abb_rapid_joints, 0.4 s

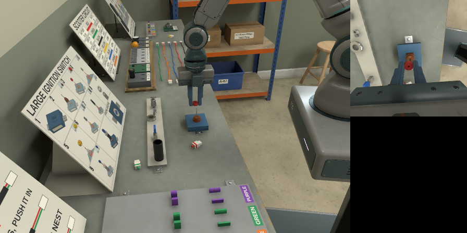R joints 24 32 18 121 -19 30 -96, 481 -64 91, 0 0 -100, -97 -25 0, 19. Torso joints 564. Base. Camera 404 759 567, 15 -83 -54, -99 -15 -4
MoveAbsJ [24.0,31.6,18.2,120.9,-19.0,30.0,-96.1], vmax, fine, tool0;
g_MoveTo 19.3;
Set_torso [563.8];
Set_base [0.0,0.0,0.0];

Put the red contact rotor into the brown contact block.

MoveAbsJ [23.4,31.8,18.0,122.0,-19.2,29.0,-95.3], vmax, fine, tool0;
g_MoveTo 0.4;
